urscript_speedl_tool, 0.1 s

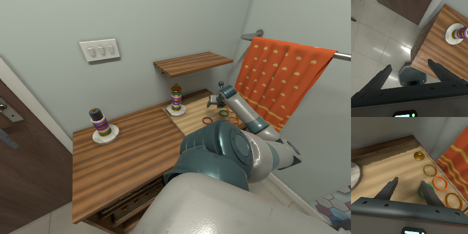R 278 538 732, 5 77 64, 100 0 -8, 80. L -493 298 157, 0 100 0, 40 0 92, 128. Base. Head -66 41. Camera 604, 0 66 75, 100 0 0

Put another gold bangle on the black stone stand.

speedl(in_tool([0.132, 0.167, 0.114, -0.31, -0.07, 0.39]), a=5) # right
rq_move(96) # right
speedl(in_tool([0.000, 0.000, 0.000, 0.00, 0.00, 0.00]), a=5) # left
rq_move(0) # left
set_base([0.000, 0.000, 0.00])
set_head([0.00, 0.00])
